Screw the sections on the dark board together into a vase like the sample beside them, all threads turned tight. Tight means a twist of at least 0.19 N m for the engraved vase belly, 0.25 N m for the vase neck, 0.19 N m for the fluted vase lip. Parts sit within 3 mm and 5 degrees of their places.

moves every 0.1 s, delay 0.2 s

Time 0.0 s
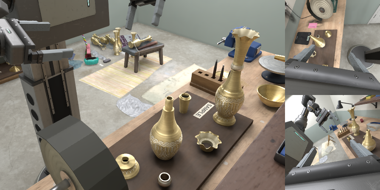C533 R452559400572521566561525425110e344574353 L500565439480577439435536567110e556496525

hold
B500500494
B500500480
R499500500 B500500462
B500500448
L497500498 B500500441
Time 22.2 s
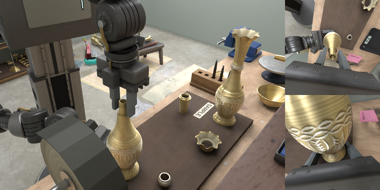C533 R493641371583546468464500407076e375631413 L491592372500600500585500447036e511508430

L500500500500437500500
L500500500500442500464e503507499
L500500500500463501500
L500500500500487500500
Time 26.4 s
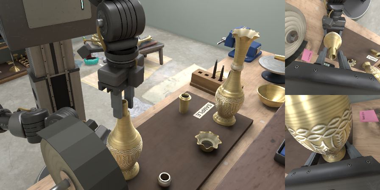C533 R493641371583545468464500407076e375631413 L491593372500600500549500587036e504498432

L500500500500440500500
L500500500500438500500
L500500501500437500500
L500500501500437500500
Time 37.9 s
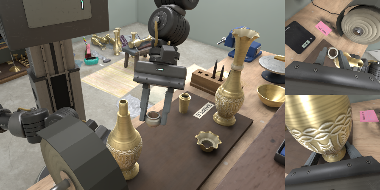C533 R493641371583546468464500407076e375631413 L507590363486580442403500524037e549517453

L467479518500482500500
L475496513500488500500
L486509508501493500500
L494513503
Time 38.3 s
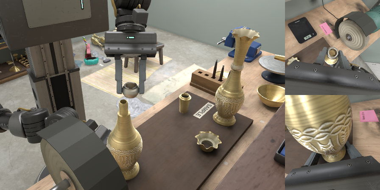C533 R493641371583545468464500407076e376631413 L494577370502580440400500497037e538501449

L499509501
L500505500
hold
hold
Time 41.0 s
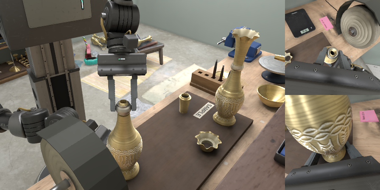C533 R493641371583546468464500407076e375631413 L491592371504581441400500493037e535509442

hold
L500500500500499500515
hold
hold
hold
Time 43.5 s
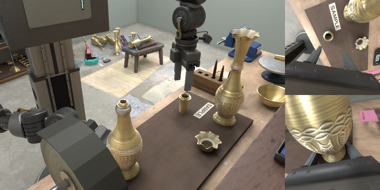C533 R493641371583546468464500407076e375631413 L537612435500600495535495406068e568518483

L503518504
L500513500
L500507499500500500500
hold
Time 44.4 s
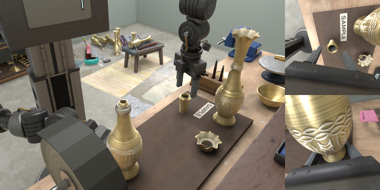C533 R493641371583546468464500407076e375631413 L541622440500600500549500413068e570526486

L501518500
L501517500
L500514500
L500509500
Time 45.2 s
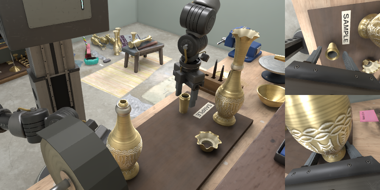C533 R493641371583546468464500407076e375631413 L541632440500600500549500413068e570532484

hold
hold
L500500500500500500492
hold
L500500500500500500492
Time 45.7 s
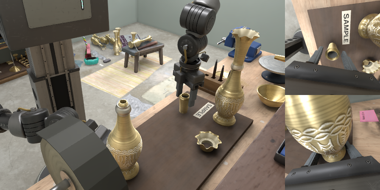C533 R493641372583546468464500407076e375631413 L541632440500600500549500413060e570532484

hold
L500500500500500500492
hold
L500500500500500500492
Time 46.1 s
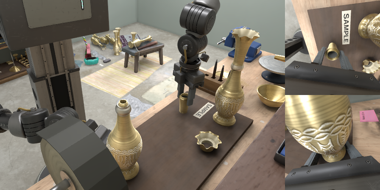C533 R493641371583546468464500407076e375631413 L541632440500600500549500413041e570532484

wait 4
L500492500
L499483498500499500500
L493472489500493500500
L487464479500486500500
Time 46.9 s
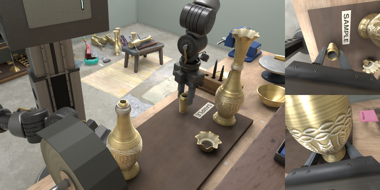C533 R493641371583546468464500407076e375631413 L541631440500600500549500413041e570532484

L479460466500478500500e484473470
L474460458500472500500e479472463
L471460454500469500500e473469459
L472460455500468500500e469466462
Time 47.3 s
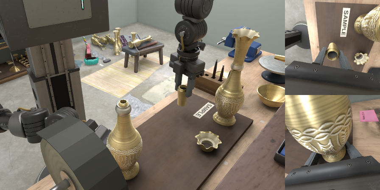C533 R493641372583546468464500407076e375631413 L534616430500600500568500427041e564520474

L473459455500468500500e467467465
L474458456500468500500e464467468
L474457456500468500500e462468471
L472457456500468500500e459471472
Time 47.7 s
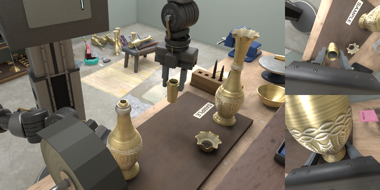C533 R493641372583546468464500407076e375632413 L524601414500600500591500459041e554510462

L469460457499469500500e455472473
L467463458499470500500e452477472
L465465458500472500500e450485471
L463469459500473500500e445487472
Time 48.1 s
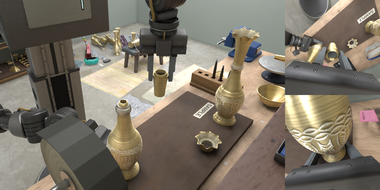C533 R493641372583546468464500407076e375631413 L510582394500600500600500508041e532495448

L465474462500475500500e445490475
L470480467499478500500e451497478
L479493476499485500500
L488504485499491500500
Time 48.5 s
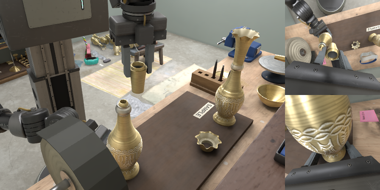C533 R493641372583546468464500407076e375631413 L497571380500600501592500540041e514492440

L495509493500496500500
L499508498
hold
L500502501
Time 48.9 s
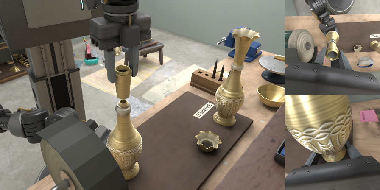C533 R493641372583546468464500407076e375632413 L491571373500600500584500554041e505495434

hold
hold
hold
L501500499
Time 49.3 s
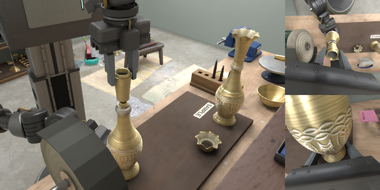C533 R493641372583545468464500407076e375632413 L491572373500600500584500554041e505495434

L501502499
L501504499
L500505500
L500505500
L500506500
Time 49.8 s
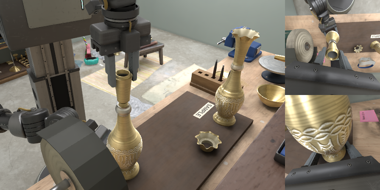C533 R493641372583545468464500407076e375632413 L491573372500600500584500554041e505496434

L500505500
L500503500500504500500
L500501500500525500500
L500501500500548500500
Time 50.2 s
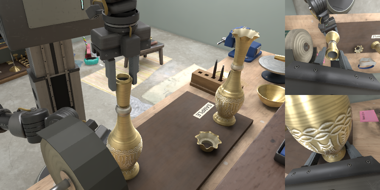C533 R493641371583545468464500407076e375632413 L491575372500600500584500554041e506497433

L501501500500560500500e495486507
L501501500500562500500
L501501500500564500500
L501501500500564500500
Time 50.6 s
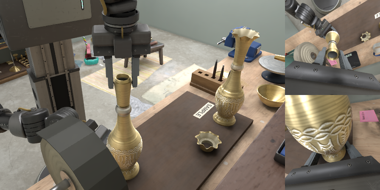C533 R493641371583546468464500407076e375631413 L491575372500600500600500491041e504492435

L501501500500564500500e497496502
L501501500500564500500e499500500
L501501499500563500500e500501499
L501501499500564500500e500501499
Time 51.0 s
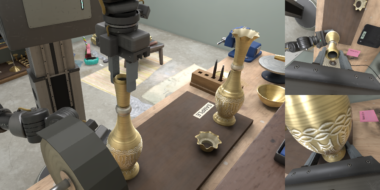C533 R493641371583546468464500407076e375631413 L491575372500600500564500423040e502490436

L500501499500563500500e500502499
L500501499500564500500e500501500
L500501499500563500500e500500501
L500501500500563500500e501501500
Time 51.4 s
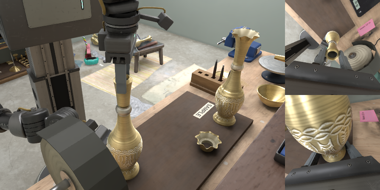C533 R493641371583546468464500407076e375631413 L491575372500600500479500402040e502490436

L500501500500563500500e501501500
L500501500500563500500e500499501
L500501500500564500500e500500500
L500501500500563500500e500500500
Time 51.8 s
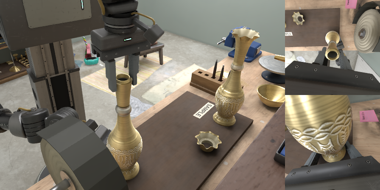C533 R493641371583545468464500407076e375631413 L491575372500600500411500454040e502490436

L500501500500563500500e500500500
L500501500500564500500e500499500
L500500500500564500500e500500500
L500500500500563500500e500500500
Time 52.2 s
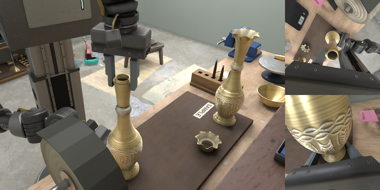C533 R493641371583545468464500407076e375631413 L491575372500600500409500541040e502490436

L500500500500563500500e500500500
L500500501500564500500e500499500
L500500501500563500500
L500500500500559500500
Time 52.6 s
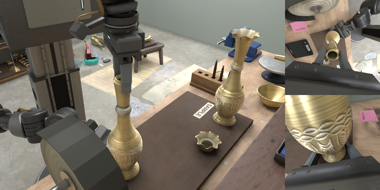C533 R493641371583545468464500407076e375632413 L491575372500600500476500597040e502490436

L500500500500539500500
L500500500500516500500
hold
hold
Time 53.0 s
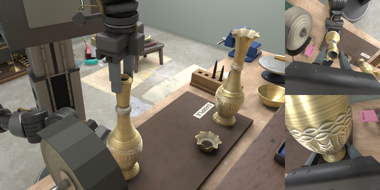C533 R493641371583545468464500407076e375631413 L491575372500600500550500587040e500487437

L500500500500500500514
hold
hold
hold
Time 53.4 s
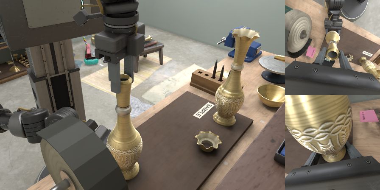C533 R493641371583546468464500407076e375631413 L491575372500600500552500585046e500487438

L500500501500496500500
L500500500500476500500
L501500500500454500500
L501500500500443500500
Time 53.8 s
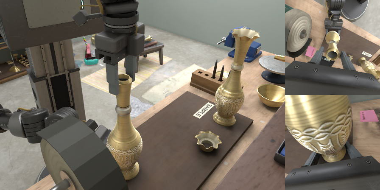C533 R493641371583546468464500407076e375631413 L491575373500600500547500588054e500487438

L500501500500440500500
L500500500500440500500
L500500500500440500500
L500500500500440500500
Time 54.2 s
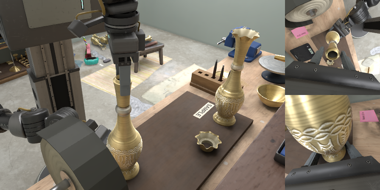C533 R493641371583546468464500407076e375631413 L491575372500600500470500595054e503491436

L500500500500440500500
L500500500500439500500e501504498
L500500500500439500500e499499500
L500500501500440500500e499499500
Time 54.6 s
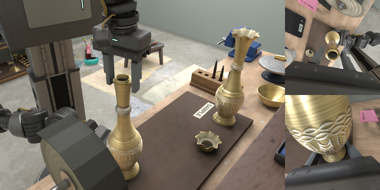C533 R493641371583546468464500407076e375631413 L491575372500600500408500540054e506496434

L500500501500439500500e500500500
L501500500500440500500e500500500
L500500500500440500500e499500499
L500500500500440500500e500500500
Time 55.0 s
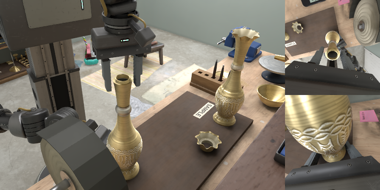C533 R493641371583546468464500407076e375632413 L491575372500600500410500456054e506496434

L500500500500440500500e500500500
L500500500500439500500e500499501
L500500500500438500500e499500500
L500500500500439500500e500501500
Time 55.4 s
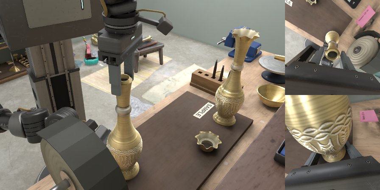C533 R493641371583546468464500407076e375631413 L491575372500600500484500401054e506496434

L500500500500439500500e500501500
L500500500500439500500e500499500
L500500500500440500500e500499500
L500500501500439500500e500499501
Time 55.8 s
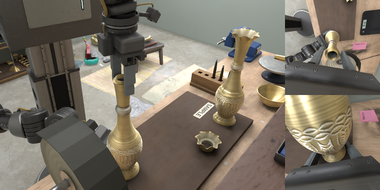C533 R493641371583546468464500407076e375632413 L491575372500600500556500417054e506496433

L500500501500439500500e501501500
L500499500500439500500e501501500
L500499500500444500492
L500500500500465500500
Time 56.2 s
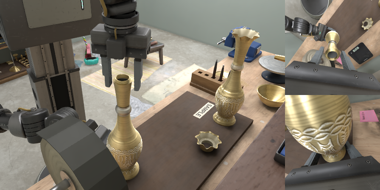C533 R493641371583546468464500407076e375631413 L491575372500600500600500499054e506496433

hold
L501500500500499500492
hold
L500500500500501500492
